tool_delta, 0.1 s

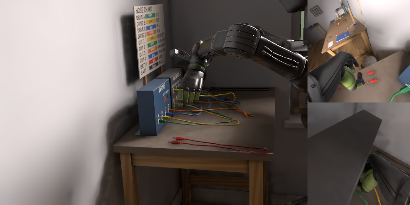R 171 449 1934, -29 96 -4, 23 11 97, 10, tips 17 30 107, 18 65 108, 7 44 69, -10 41 61, -22 40 55. L 77 366 1292, -23 97 8, 31 0 95, 9, tips 18 -30 106, 18 -65 108, 7 -43 74, -10 -40 66, -22 -39 59. Base. Camera 504, -2 26 97, 100 7 0

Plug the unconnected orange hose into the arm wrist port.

R478497479495498503499t500500500i500500500m500500504r500500503l500500502 L500500500500500500501t499500500i500500499m500500500r500500500l500500500 B500500500
